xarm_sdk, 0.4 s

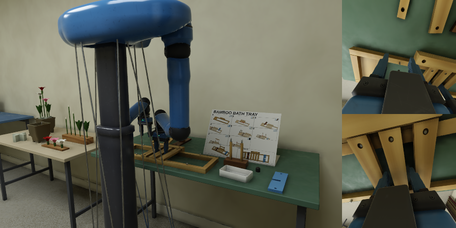R 274 25 838, 0 0 -100, 2 -100 0, 56. L 400 241 891, 0 0 -100, 8 -100 0, 56. Base. Camera -860 -769 1306, 83 53 -17, 53 -85 -2
right.set_servo_cartesian([273.9, 24.9, 838.4, -179.7, 0.3, 1.1])
right.set_gripper_position(508)
left.set_servo_cartesian([400.0, 241.2, 891.2, -179.7, 0.0, 4.5])
left.set_gripper_position(508)
base.move(0.0, 0.0, 0.0)

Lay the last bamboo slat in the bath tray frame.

right.set_servo_cartesian([275.4, 18.2, 861.4, -179.7, 0.2, 1.4])
left.set_servo_cartesian([444.0, 224.2, 886.9, -179.7, 0.0, 7.6])
base.move(0.0, -0.1, 0.0)
